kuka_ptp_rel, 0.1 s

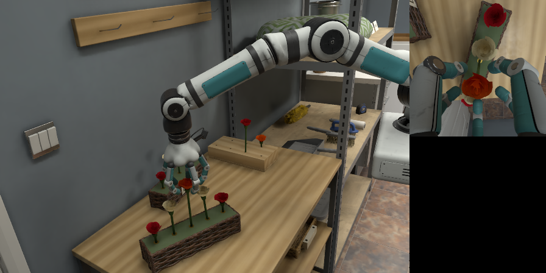R joints -36 55 58 -5 68 -76, 636 387 232, 3 -9 -100, -41 91 -9, 61, tips 0 -39 146, 37 -12 147, 23 31 147, -23 31 147, -37 -12 147. Torso joints 774. Base. Camera 144 1067 744, 48 -78 -40, -87 -49 -8

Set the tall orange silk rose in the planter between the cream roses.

PTP_REL {A1 0.03, A2 -0.32, A3 -0.07, A4 0.01, A5 0.38, A6 -0.07}
GRIP(62.0)
